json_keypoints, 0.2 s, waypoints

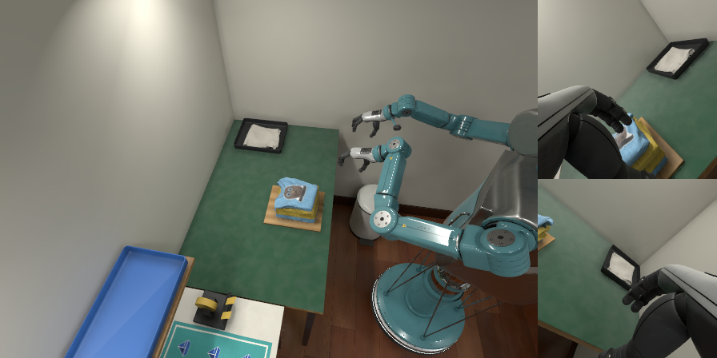R 609 -211 241, 17 4 -99, 96 24 17, 65, tips 15 7 124, 21 87 126, 4 87 126. L 551 3 243, 21 5 -98, -94 -28 -21, 67, tips 15 -6 124, 21 -88 125, 4 -88 125. Base. Camera 282 822 1195, 42 -46 -78, -78 -62 -5
{"right": {"points": [589.4, -216.2, 359.0, 568.6, -221.6, 233.5, 650.0, -201.1, 248.1], "thumb": [15.0, 6.8, 124.4], "index": [21.3, 86.7, 125.7], "middle": [3.7, 87.2, 125.5]}, "left": {"points": [526.3, -2.5, 360.5, 510.5, -8.9, 234.1, 592.0, 15.1, 252.5], "thumb": [15.2, -5.6, 124.1], "index": [21.2, -87.6, 125.2], "middle": [4.0, -87.5, 125.2]}, "base": [0.0, 0.0, 0.000]}

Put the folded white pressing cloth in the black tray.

{"right": {"points": [582.7, -218.4, 359.4, 553.7, -226.0, 232.2, 653.0, -201.1, 250.5], "thumb": [15.0, -3.1, 124.4], "index": [21.3, 96.5, 125.7], "middle": [3.7, 97.1, 125.5]}, "left": {"points": [520.7, 1.9, 362.0, 496.2, -6.1, 233.8, 593.2, 24.8, 255.6], "thumb": [15.2, 3.3, 124.1], "index": [21.2, -96.7, 125.2], "middle": [4.0, -96.6, 125.2]}, "base": [0.2, 0.0, 0.000]}
